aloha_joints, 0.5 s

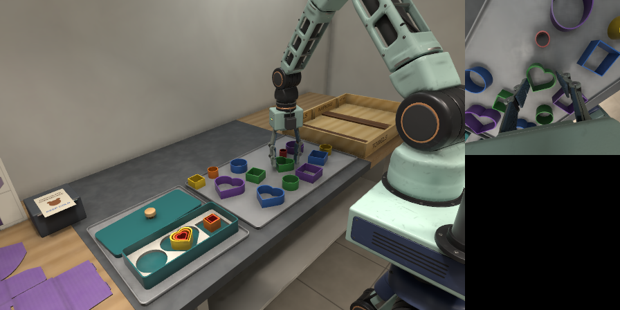R joints 19 37 4 110 -4 34 19, 474 -127 39, -1 0 -100, -52 -85 0, 69. Torso joints 400. Base. Camera -110 632 535, 67 -60 -44, -68 -73 -6
[0.328, 0.641, 0.063, 1.921, -0.073, 0.588, 0.334, 0.50, 0.400, 0.000, 0.000, 0.000]

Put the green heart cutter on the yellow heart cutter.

[0.328, 0.627, 0.064, 1.920, -0.071, 0.604, 0.333, 0.40, 0.400, 0.000, 0.000, 0.000]
